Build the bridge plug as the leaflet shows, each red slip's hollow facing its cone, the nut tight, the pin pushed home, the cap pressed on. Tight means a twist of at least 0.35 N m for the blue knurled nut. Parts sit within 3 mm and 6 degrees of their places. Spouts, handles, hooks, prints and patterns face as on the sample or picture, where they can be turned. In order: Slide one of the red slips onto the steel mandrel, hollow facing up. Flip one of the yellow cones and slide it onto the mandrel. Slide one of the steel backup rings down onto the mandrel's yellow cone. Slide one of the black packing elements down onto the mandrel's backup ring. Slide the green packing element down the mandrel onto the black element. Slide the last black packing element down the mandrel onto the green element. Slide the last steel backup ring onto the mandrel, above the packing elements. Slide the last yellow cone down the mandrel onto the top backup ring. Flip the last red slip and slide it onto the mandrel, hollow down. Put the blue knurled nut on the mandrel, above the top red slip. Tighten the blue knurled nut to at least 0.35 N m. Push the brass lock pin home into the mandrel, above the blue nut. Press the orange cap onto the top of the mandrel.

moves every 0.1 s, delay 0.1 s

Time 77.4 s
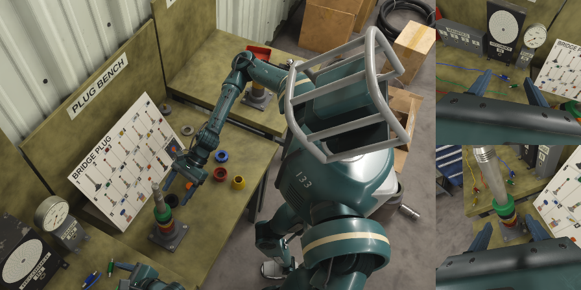C554 R466778401446558440425499566071e530729499 L432756326418547533537499593069e536732262

R496528526501513499500
R495535531501516499500
R494539532501517499500
R494541527500515499500
R493539520500513500500e515526491
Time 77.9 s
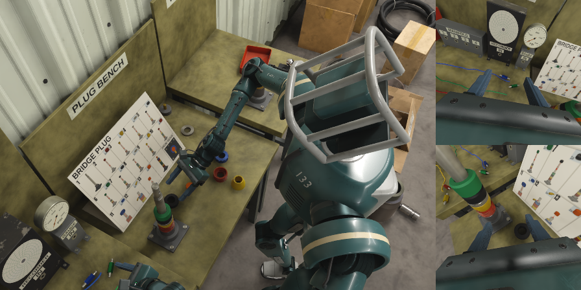C554 R463796416433560456445500584071e539739499 L432756326418547533537499593069e536732262

R491537510500509500500e509526487
R490533503501505500500e502522485
R491523499e499515488
R495513498
R498506498
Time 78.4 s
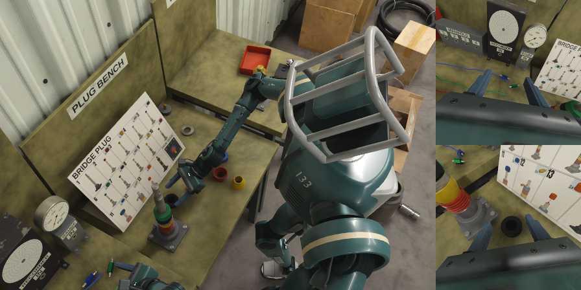C554 R459811418430560463453500588071e541748493 L432756326418547533537499593069e536732262

R499503499
hold
hold
R500500500
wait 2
R497505500
R495510500499500500500
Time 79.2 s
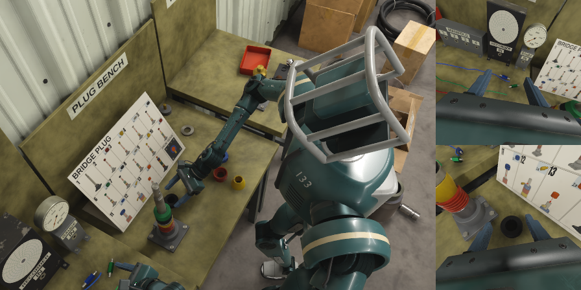C554 R458812418430560463453500588071e541749492 L432756326418547533537499593069e536732262

R494513499
R495514498
R495514497
R496511498
R498506499
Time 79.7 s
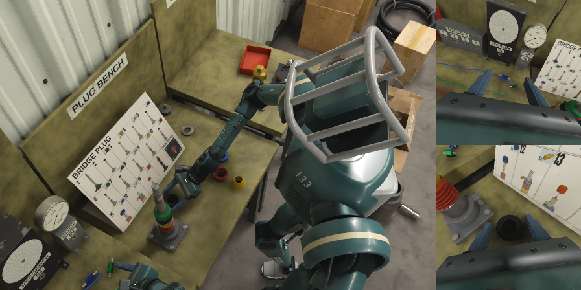C554 R456819417430560462453500588071e540753488 L432756326418547533537499593069e536732262

hold
hold
R500500500500500500478
hold
hold
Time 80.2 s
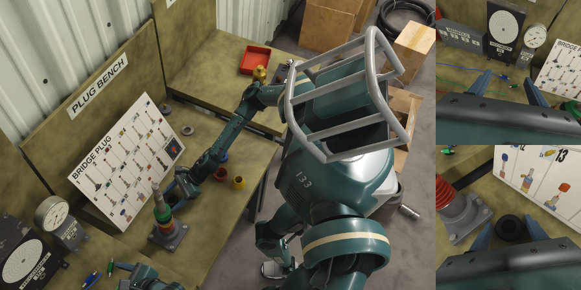C554 R455820417430560462453500588058e540753488 L432756326418547533537499593069e536732262

hold
hold
hold
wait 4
R500494500
R500487500
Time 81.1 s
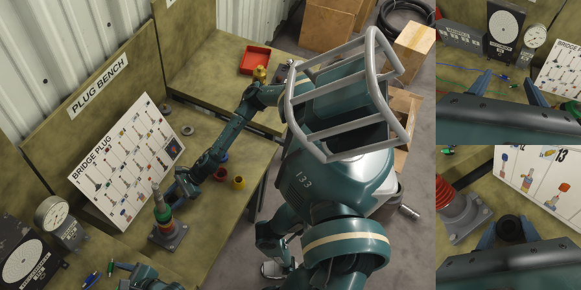C554 R456819417430560462453500588050e540753488 L432756326418547533537499593069e536732262

R500475500
R501465499500499501500
R503455495500496504500
R505451491500494506500
R507448489500492506500
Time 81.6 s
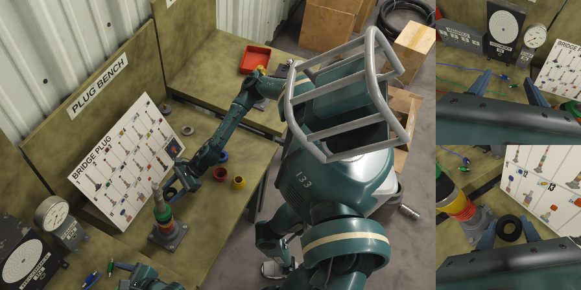C554 R457800415429557459449498586050e538744495 L432756326418547533537499593069e536732262

R507447488500491504500
R508447488501490502500
R508448488501490501500
R508448488501490500500
R507447488500491499500
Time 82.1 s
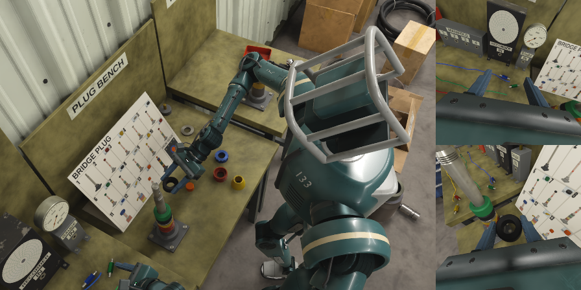C554 R461772409435554448435494576050e534728502 L432756326418547533537499593069e536732262

R507448489500491498500
R508448489500492497500e493473504
R508448488501493496500e491476501
R508449489501493496500
R507452489500493496500
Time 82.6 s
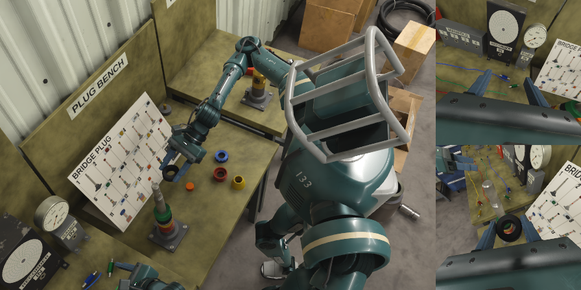C554 R466745403445558440424496565050e530713503 L432756326418547533537499593069e536732262

R507459491500495496500
R505471494500497497500
R503483496
R501492498500499499500
R500496499
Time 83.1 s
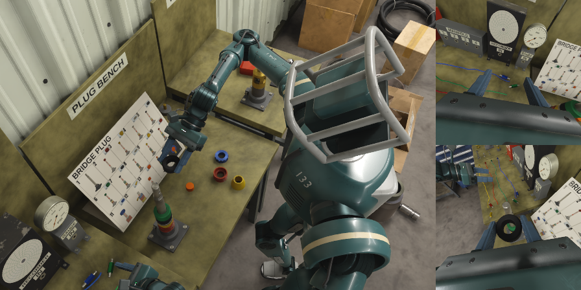C554 R468731400451561437421500561050e527708502 L432756326418547533537499593069e536732262

hold
hold
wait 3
R497500495
R492500489
R484499479
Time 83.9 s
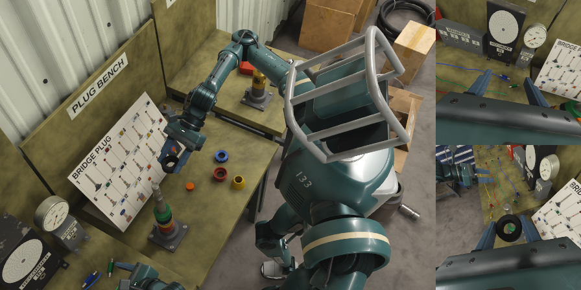C554 R467731398452561437421500561050e524708500 L432756326418547533537499593069e536732262

R478498472
R478499471
R482503476
R489512486499500501500
R496521494
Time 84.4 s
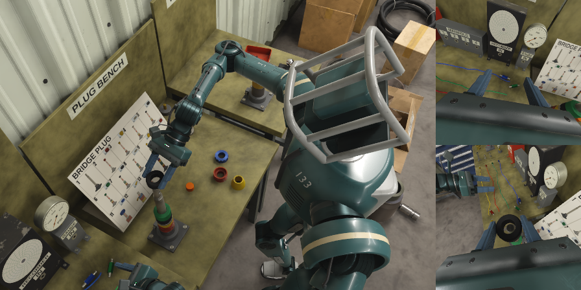C554 R457732385452560436420500561050e512710489 L432756326418547533537499593069e536732262

R499526499
R500527500500500500496
R500528500
R501528500
R501531500
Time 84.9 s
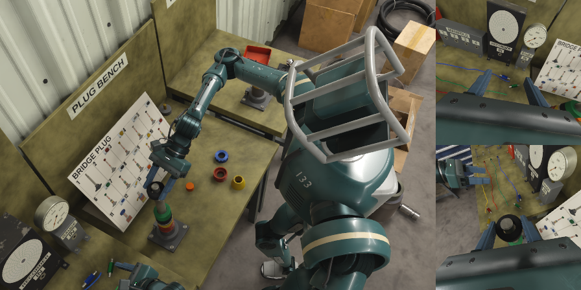C554 R457747385452560436421500561051e513717489 L432756326418547533537499593069e536732262

R501535500
R501540501
R501543500
R501541500
R502537500
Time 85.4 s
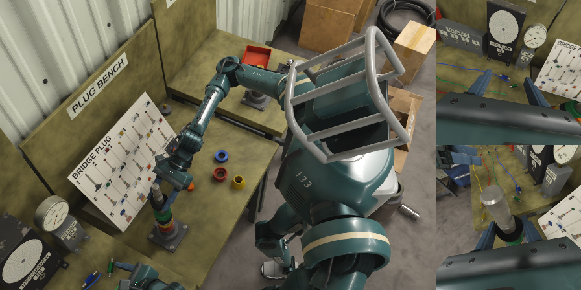C554 R456765385451559436421500561052e515726488 L432756326418547533537499593069e536732262

R502532500
R502527500
R502522500
R502522501
R502524501
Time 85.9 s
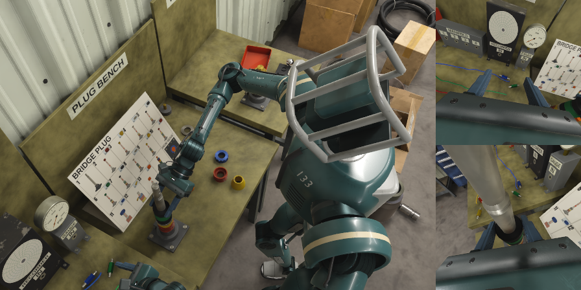C554 R456772385450557435421499561053e517730487 L432755326418546533537500593069e536732262

hold
hold
R501513501502500498500
R500503500500500500500
R500501500
R500501500500500500515
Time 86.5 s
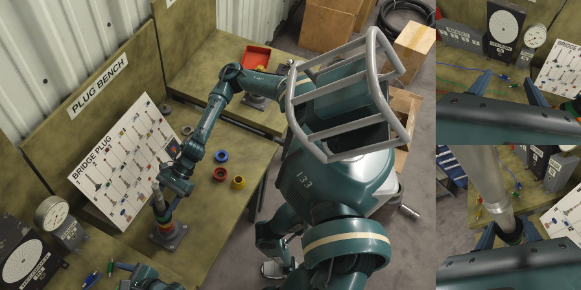C554 R456772385449556435421499561053e517731488 L432756326418547533537499593069e536732262

hold
hold
hold
hold
hold
R503499505
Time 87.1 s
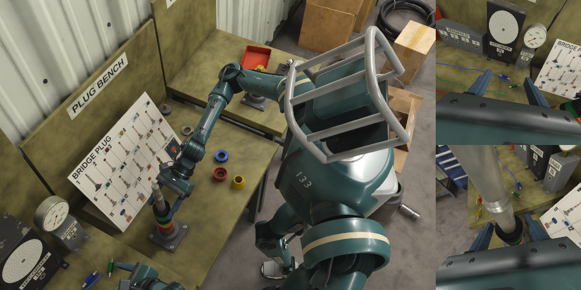C554 R456772385449556435421499561068e517731488 L432756326418547533537499593069e536732262

R508498511
R516497521
R522496531499501500504
R521500540499505501500
R516506546499510501500
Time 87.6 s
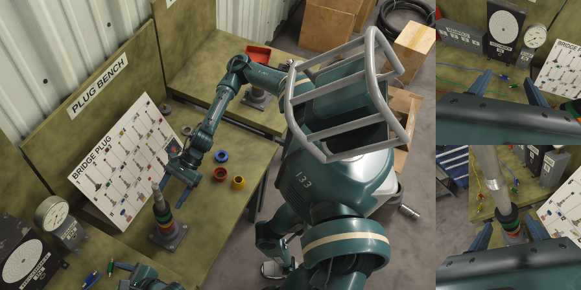C554 R464771398447556436423499563072e528727499 L432756326418547533537499593069e536732262

R510513550499514502500
R505517553499517502500
R503519554499519503500
R502518555499520503500
R502518555500519502500
